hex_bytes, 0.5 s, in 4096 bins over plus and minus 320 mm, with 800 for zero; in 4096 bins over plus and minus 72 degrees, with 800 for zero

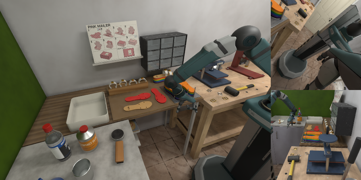R 290 569 610, -1 99 -14, 100 0 -7, 69, tips 15 -10 123, 15 104 124, 6 43 74. Base. Camera 1581, -3 54 84, 100 6 0

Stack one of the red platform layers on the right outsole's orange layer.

8008008008008008004778008008008008008008008008009F17FE7F2
